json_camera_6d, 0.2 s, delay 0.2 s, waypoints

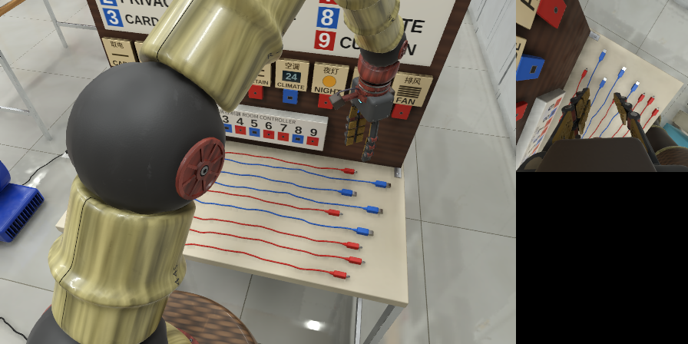R 251 -65 888, 7 62 78, 31 73 -61, 50. Camera 820, -1 -67 -74
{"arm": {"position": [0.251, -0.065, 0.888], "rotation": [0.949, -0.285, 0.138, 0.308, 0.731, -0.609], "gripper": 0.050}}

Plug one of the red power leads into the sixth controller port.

{"arm": {"position": [0.259, -0.049, 0.992], "rotation": [0.986, 0.001, -0.169, -0.106, 0.783, -0.613], "gripper": 0.022}}
